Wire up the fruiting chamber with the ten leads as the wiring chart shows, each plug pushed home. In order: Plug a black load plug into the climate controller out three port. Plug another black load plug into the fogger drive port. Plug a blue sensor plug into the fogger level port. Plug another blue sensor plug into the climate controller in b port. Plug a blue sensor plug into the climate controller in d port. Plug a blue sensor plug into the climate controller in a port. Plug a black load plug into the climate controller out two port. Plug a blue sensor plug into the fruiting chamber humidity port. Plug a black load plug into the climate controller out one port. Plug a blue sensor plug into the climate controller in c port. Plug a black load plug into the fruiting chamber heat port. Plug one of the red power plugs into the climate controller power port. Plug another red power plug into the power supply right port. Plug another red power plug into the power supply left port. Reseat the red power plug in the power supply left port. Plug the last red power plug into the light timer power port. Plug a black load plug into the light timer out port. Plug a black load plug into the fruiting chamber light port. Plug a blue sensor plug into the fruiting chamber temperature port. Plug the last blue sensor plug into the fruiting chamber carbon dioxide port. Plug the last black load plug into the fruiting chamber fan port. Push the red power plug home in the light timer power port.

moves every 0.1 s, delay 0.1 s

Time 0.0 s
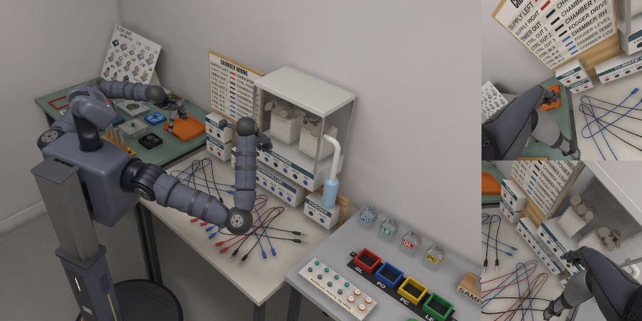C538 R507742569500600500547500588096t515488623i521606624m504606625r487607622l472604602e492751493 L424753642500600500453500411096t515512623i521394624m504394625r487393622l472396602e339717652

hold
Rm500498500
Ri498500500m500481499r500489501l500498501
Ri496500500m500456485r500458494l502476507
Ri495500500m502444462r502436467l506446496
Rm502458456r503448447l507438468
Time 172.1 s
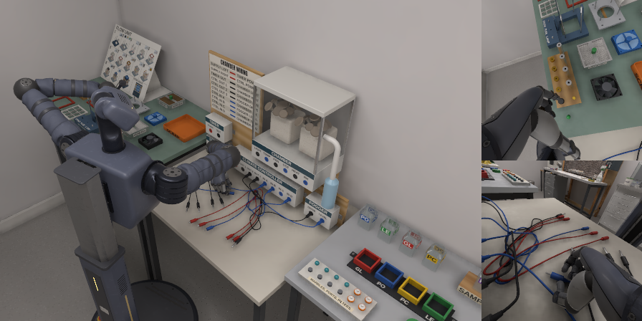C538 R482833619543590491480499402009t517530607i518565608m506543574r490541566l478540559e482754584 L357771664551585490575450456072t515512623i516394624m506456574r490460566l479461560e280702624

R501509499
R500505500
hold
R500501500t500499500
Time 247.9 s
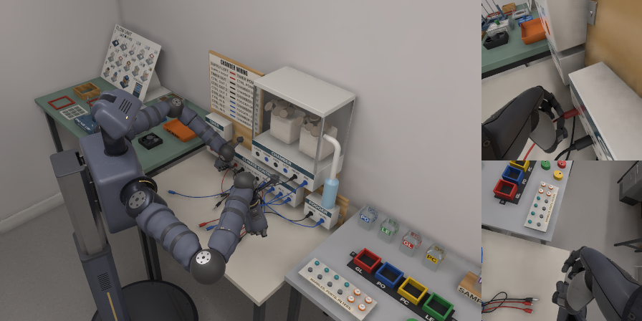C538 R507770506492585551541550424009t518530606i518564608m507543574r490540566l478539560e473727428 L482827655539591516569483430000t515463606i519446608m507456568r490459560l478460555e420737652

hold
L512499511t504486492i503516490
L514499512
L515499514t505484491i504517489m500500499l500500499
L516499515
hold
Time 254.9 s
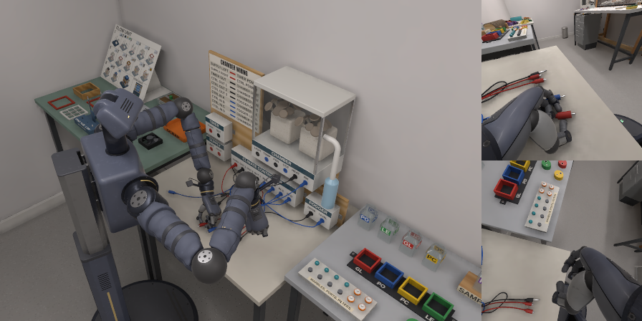C538 R508771507492585551541550424009t518530606i518564608m507543574r490540566l478539560e473727428 L454836567465588466431500572008t518470606i518436607m506457574r490460566l479461560e431732641

Lt499495501i500504501
hold
Lt499496500
Lt499500500i500501500
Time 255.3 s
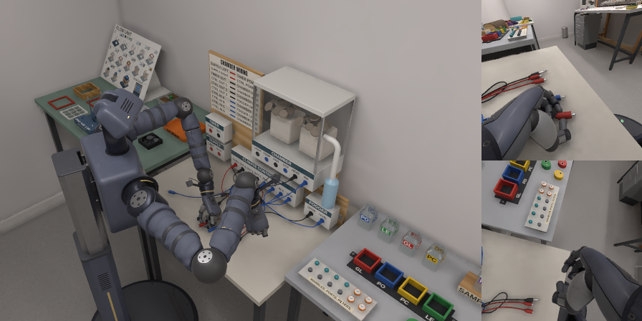C538 R508771507492585551541550424009t518530606i518564608m507543574r490540566l478539560e473727428 L454836567465588466431500572004t518467606i518439608m506457574r490460566l479461560e431731641

Lt500492495i502510495m500500498r500500499l500500499
Lt502481488i504519487m500500497r500500497l501500497
Lt503474482i506525482m500500497
Lt503474482m500500497r500500497
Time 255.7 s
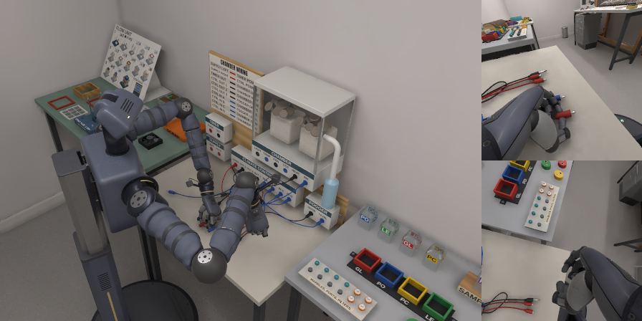C538 R508771507492585551541550424009t518530606i518564608m507543574r490540566l478539560e473727428 L454837567465588466431500572000t519465605i519442606m507457572r490460564l479461558e431732641

Lt503475483i505523485m500500497r500500497l501499497
Lt503475483m500500497
Lt503475482i505524484m500500497r500500497
Lt503474482i506524483m500500497r500500497l500500498
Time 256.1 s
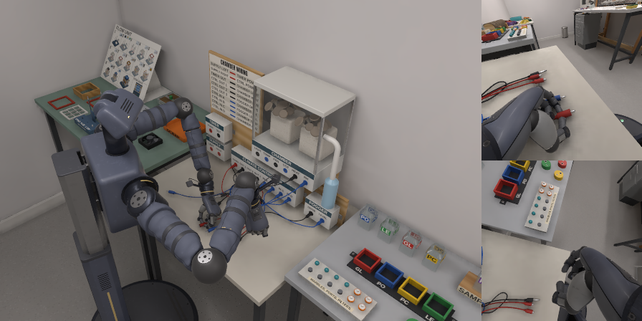C538 R508771507492585551541550424009t518530606i518564608m507543574r490540566l478539560e473727428 L454836567465588467431500572000t519464605i519442606m507457568r490460561l479460555e431732641

hold
L500496500t503474481i506525482m500500497r500499497l500500498
L500487500500499500500
L501475502500495500500t503476483i505524484m500499498l500499498
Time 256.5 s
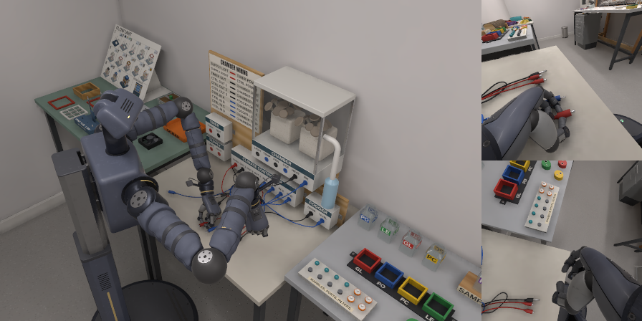C538 R508771507492585551541550424009t518530606i518564608m507543574r490540566l478539560e473727428 L454835567465588467431500572000t518463606i518442606m507457565r490460558l479460553e431731641

L502465505500487500500t502479486i504521487m500499498r499499498
L503461508500480500500t502483489i504517490m500500497l500499498
L504462511500474500500t501487493i503514493m500499498
L503467513500471500500t501488493i503513493r500498499l500499499e443524547
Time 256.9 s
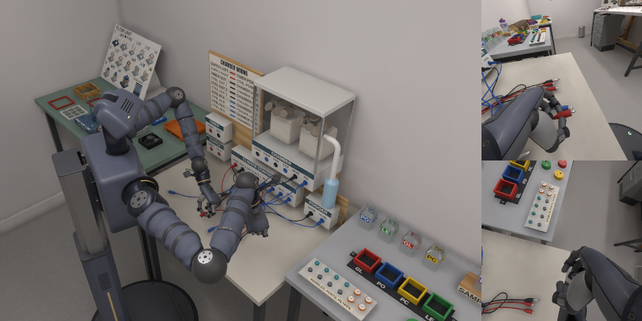C538 R508771507492585551541550424009t518530606i518564608m507543574r490540566l478539560e473727428 L456820569474588460416500555000t518464606i518442607m507456562r490459556l478459551e422723649

L500472515501470500500t501486492i503514492l500499500e439544543
L499477518501470500500t502483489i504517489e447541529
L501479518501469500500t502480487i504519487m500500501e463529516
L501480517501469500500t502478485i505521485r500500501
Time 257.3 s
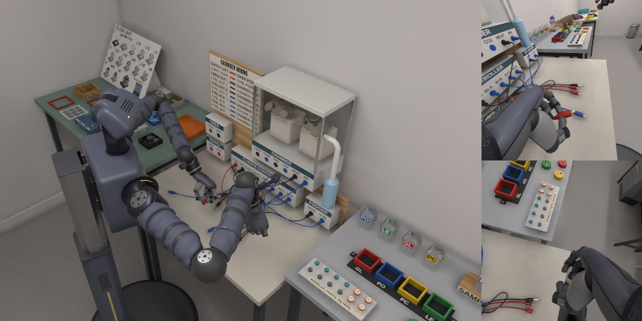C538 R508771507492585551541550424009t518530606i518564608m507543574r490540566l478539560e473728428 L456810575491588454402500518001t518464606i518442607m507455562r490457555l478458550e399737666

L501481517501469500500t503476483i506523483
L500484519501469500500t504474481i506525481
L499487522501469500500
L498489524501469500500t503474481e505504498
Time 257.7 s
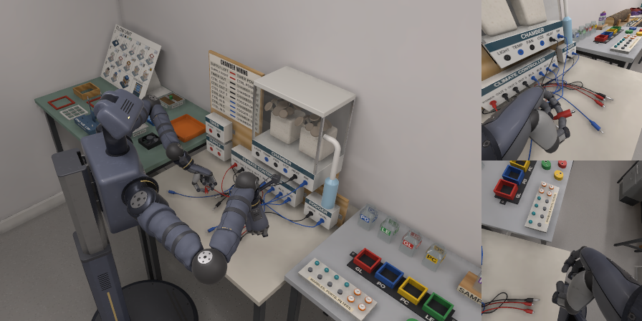C538 R508771507492585551541550424009t518530606i518564608m507543574r490540566l478539560e473728428 L458800584516589456406500466000t519464606i518442607m507455562r490457556l478458550e391744668

L498492526502470501500e510499497
L499496529502470502500e511498497
L498500533501469502500e508501497
L494502536501469501500e503503499
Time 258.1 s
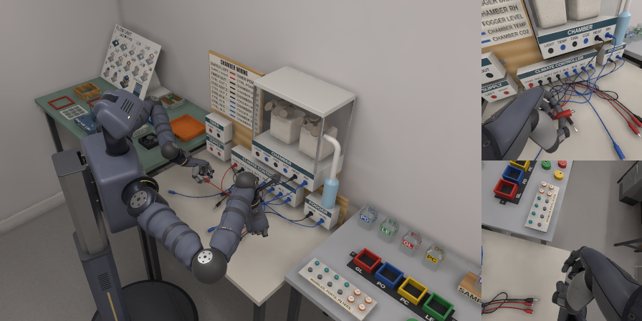C538 R508771507492585551541550424009t518530606i518564608m507543574r490540566l478539560e473728428 L457797597532589469431500427000t518464606i518442607m507455562r490457556l478458550e393745667

L492504539501470501500
L493506541501470501500
L494508542501469502500e500500500
L495508542501469502500e505487500
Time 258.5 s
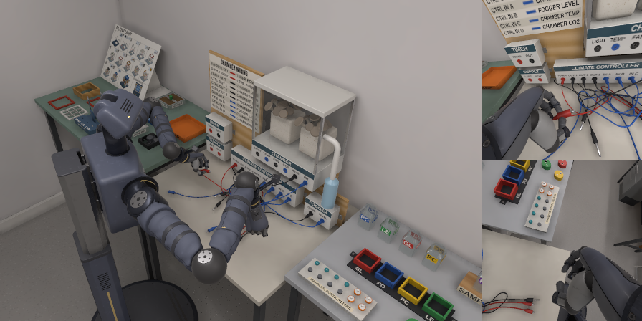C538 R508771507492585551541550424009t518530606i518564608m507543574r490540566l478539560e473728428 L455799615542590487471499404000t518464606i518442607m507455562r490457556l478458550e391747668

L496508543501469502500e506479501
L497510544501470501500e506477500
L498513546500471501500e504481499
L500516547500473501500e500492500
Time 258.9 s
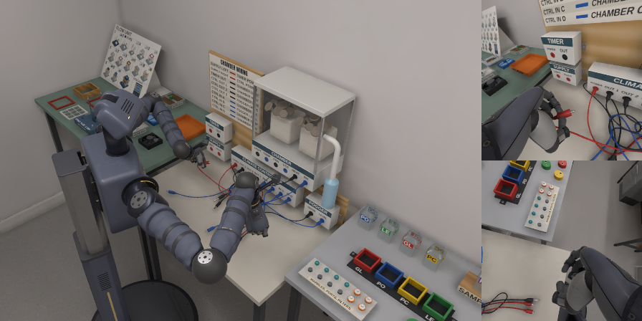C538 R508771507492585551541550424009t518530606i518564608m507543574r490540566l478539560e473728428 L453803635542590507516500401000t518464606i518442607m507455562r490457556l478458550e393740668

L501519546500475501500e497503501
L503522545500478501500e497508501
L504524544500481501500
L505524542500483501500
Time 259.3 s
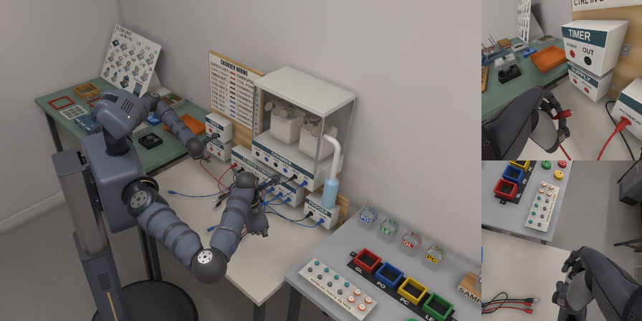C538 R508771507492585551541550424009t518530606i518564608m507543574r490540566l478539560e473728428 L453811653537591519547500412000t518464606i518442607m507455562r490457556l478458550e392739668

L505522539500484500500
L506520532500487500500
L508519525500492500500
L508516517500496500500
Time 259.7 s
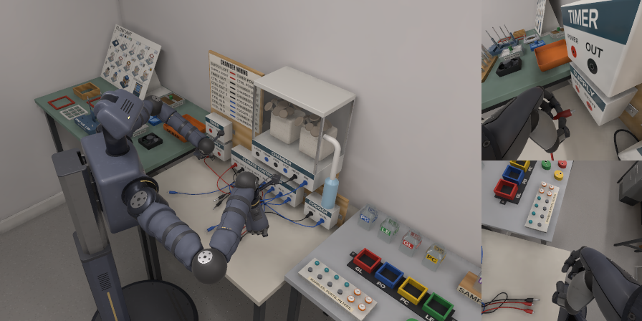C538 R508771507492585551541550424009t518530606i518564608m507543574r490540566l478539560e473728428 L456822672530591527568500427000t519464606i518442607m507455562r490457556l478458550e393744667

L507513511500498500500
L505508506t503476483i506524482
Lt502479487i505521486m500500499r500499499
Lt502483490i504517489m500499498r500499498l500499499
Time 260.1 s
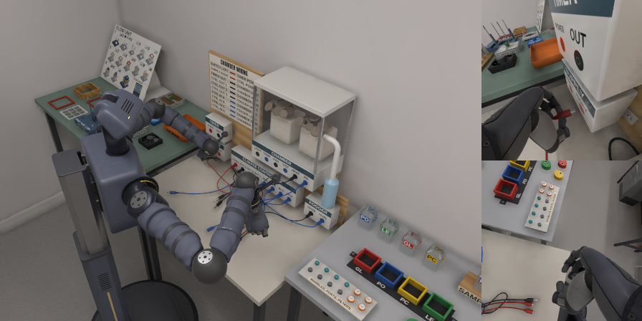C538 R508771507492585551541550424009t518530606i518564608m507543574r490540566l478539560e473728428 L459827676529591528570500429000t519464606i518442607m507455562r490457556l478458550e396747666

Lt501487493i503514492
Lt501488494i503513493
L502500502499498502500m500500501r500500501l501501501
L507501505495494505500
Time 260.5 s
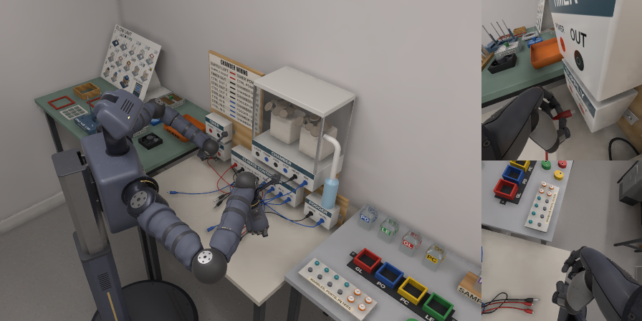C538 R508771507492585551541550424009t518530606i518564608m507543574r490540566l478539560e473728428 L459827676529592528570500429002t519465606i518442607m507454561r490456554l478457549e396747666

L508501505494493505500
L504500502497497503500
Lt501484490i503515490m500501501
L499499500500500500500t501487492i503513492
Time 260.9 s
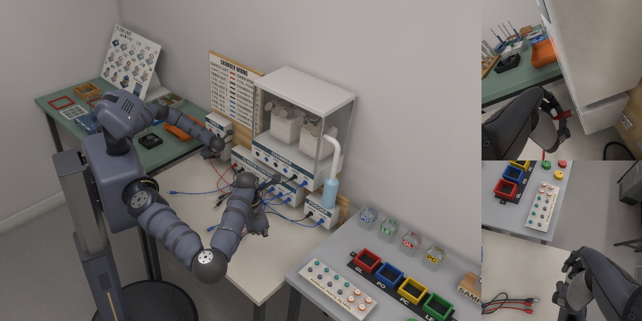C538 R508771507492585551541550424009t518530606i518564608m507543574r490540566l478539560e473728428 L461827677521595525575500434002t519465606i518442607m507454562r490456556l478458550e400748664

Lt500487493
hold
hold
L500501500501501498500
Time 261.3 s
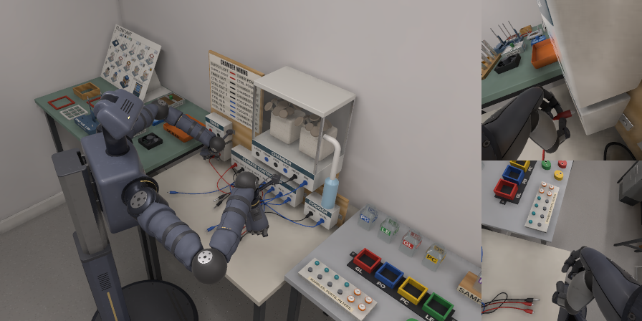C538 R508771507492585551541550424009t518530606i518564608m507543574r490540566l478539560e473728428 L461827677522595525575500434001t518465606i518442607m507455563r490456556l478458550e400748664

L500501501502502497500
L501501501502501498500
L502500502
L502500502
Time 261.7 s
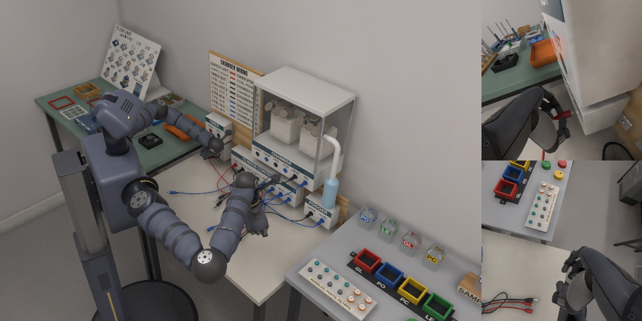C538 R508771507492585551541550424009t518530606i518564608m507543574r490540566l478539560e473728428 L461827678525593526574500433001t518465606i518442607m507455563r490456556l478458550e400748664

L502500502500501500500
L502500502500502500500t501487493
L503499502500502500500
L502499502500502500500t502484491i503515490
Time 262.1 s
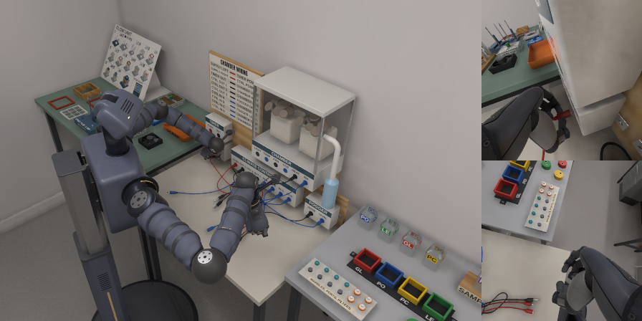C538 R508771507492585551541550424009t518530606i518564608m507543574r490540566l478539560e473728428 L462827679525593526573500431001t518465606i518442607m507455563r490456556l478458550e400748664

Lt502485492i503514491
Lt502483490i504516490
Lt502480488i503519488
Lt503477486i505521486
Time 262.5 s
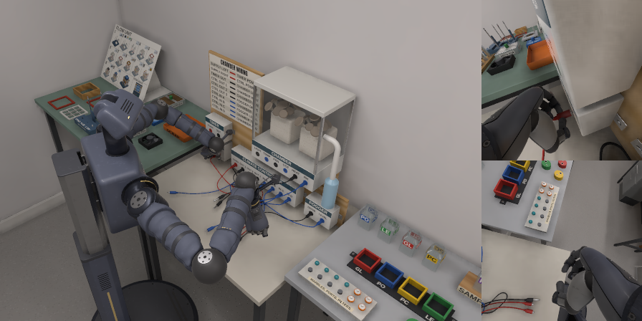C538 R508771507492585551541550424009t518530606i518564608m507543574r490540566l478539560e473728428 L462827679525593526572500431001t518465606i518442607m507455563r490456556l478458550e400747664

Lt503474482i506524482
L503500502500501500500t504473481i506525481
L504501503500502500500
L506500505t504474482
L507500506500501500500
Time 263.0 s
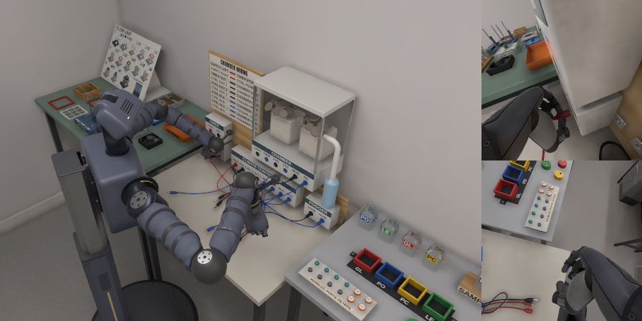C538 R508771506492585551541550424009t518530606i518564608m507543574r490540566l478539560e473728428 L462827679525593525571500430000t518463605i518442607m507455563r490456556l478458550e400748664

L508500507
L507500507
L506500506
hold
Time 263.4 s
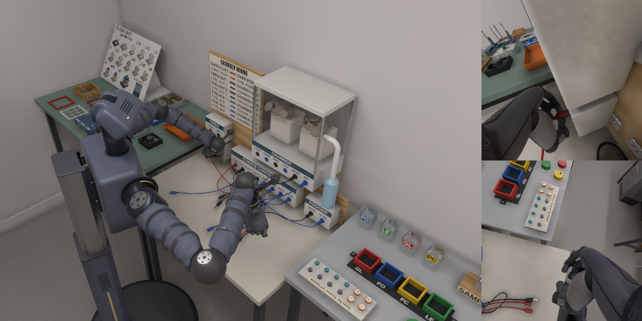C538 R508771506492585551541550424009t518530606i518564608m507543574r490540566l478539560e473728428 L463827680525593525571500429000t517463605i518442607m507455563r490456556l478458550e400748664

hold
L502500502t504480488i505520487
L499499500500500500500t501493497i501508497
L499500500t500501500i500500501
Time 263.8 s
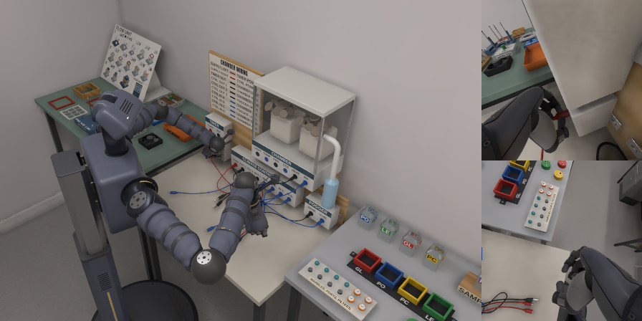C538 R508771506492585551541550424009t518530606i518564608m507543574r490540566l478539560e473728428 L464827680526593525571500429000t517463605i518442607m507455563r490456556l478458550e400748664

L499499499t499502500i500499500
L497494495500499500500t500503500i500497499
L495488489500496500500t500503500i500497499
L494483477500490500500t500502499
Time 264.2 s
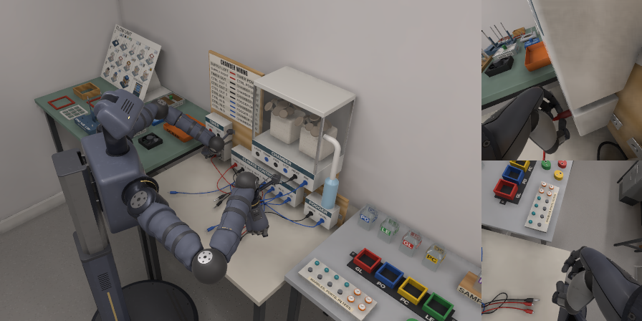C538 R508771507492585551541550424009t518530606i518564608m507543574r490540566l478539560e473728428 L463826679526593526571500430004t517466606i518440608m507455563r490456556l478458550e400747664

L494483465500484500500t500501500i500498500m500501503r500501502l500501501
L499486455500476498500t500501500m500501507r500503504l501502505e526497487
L502490449499470496500m500502507r500504505l500502504e534492482
L507493450499468493500m500501507r500502506l501502506e534489480
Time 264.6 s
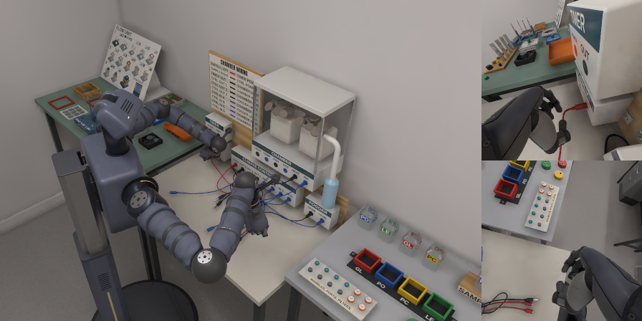C538 R508771507492586551541550424009t518530606i518564608m507543574r490540566l478539560e473728428 L461819666521593531585498448007t517469606i518437607m507456566r490458558l478459552e405746662

L509496453499467491500t500501500m500500505e531486480
L512498455499467489500l501500504e528490480
L513499457500468488500m500499502r500500502l500500502
L513500458502468488500r500500502
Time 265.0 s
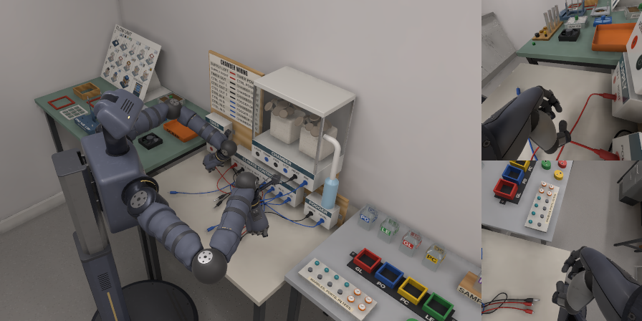C538 R508771507492585551541550424009t518530606i518564608m507543574r490540566l478539560e473728428 L464817645516591539599486493008t517470606i518437607m507457573r490460563l479461558e418741653

L513501459503468488500r500500502l500500501
L514500459504468489500
L514500459506468490500
L514500459507468491500
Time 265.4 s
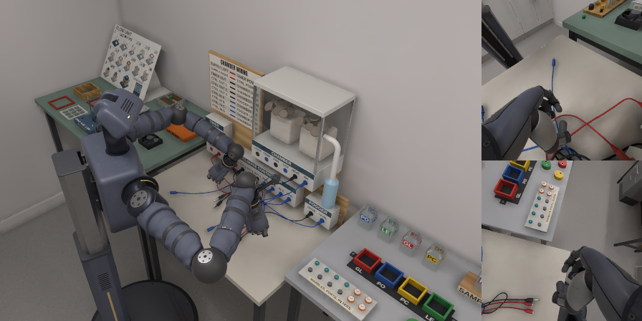C538 R508771507492585551541550424009t518530606i518564608m507543574r490540566l478539560e473727428 L469817630512587548589470533009t517470606i518437607m507456574r490460565l479461559e425744646

L514500459507468493500
L514500459505468496500
L514500458503467498500
L515500459500467501500
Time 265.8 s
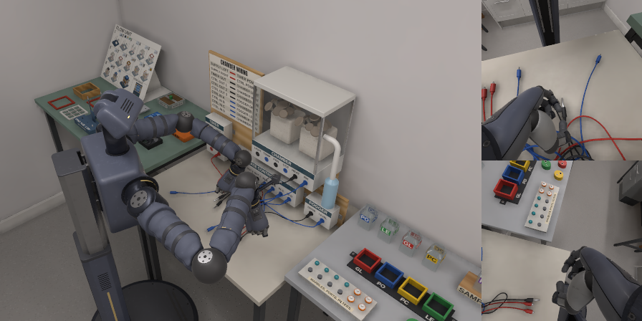C538 R508771507492585551541550424009t518530606i518564608m507543574r490540566l478539560e473727428 L476816610491580559556455569009t517470606i518437607m507456574r490460566l479461560e433747636

L514500460497467503500
L513500462491469504500
L512500464486471503500
L512501466482472502500
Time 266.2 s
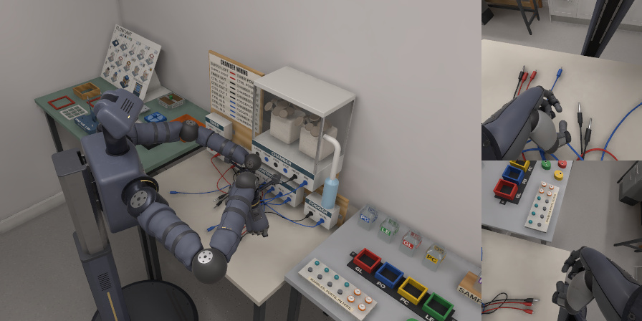C538 R508771507492585551541550424009t518530606i518564608m507543574r490540566l478539560e473727428 L480816593465581547523459588009t517470606i518437607m507456574r490460566l479461560e438752626

L511502467480473501500
L510505466482472499500
L510508465484471497500
L509511464488471497500
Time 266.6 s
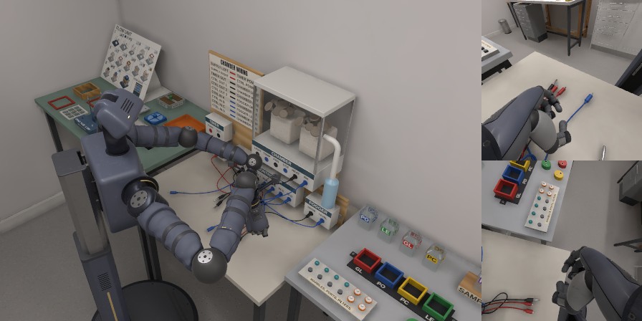C538 R508771507492585551541550424009t518530606i518564608m507543574r490540566l478539560e473727428 L486818574451587501478487597009t517470606i518437607m507456574r490460566l479461560e435760627

L508513466492474497500
L506512473496479498500
L504509481498485499500
L502505490499492499500
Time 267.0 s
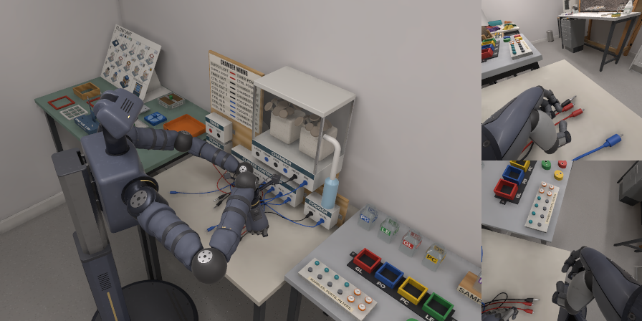C538 R508771507492585551541550424009t518530606i518564608m507543574r490540566l478539560e473727428 L490823559458587472443499582009t517470606i518437607m507456574r490460566l479461560e430768630

hold
hold
L499500500
Lt500504500i499495500
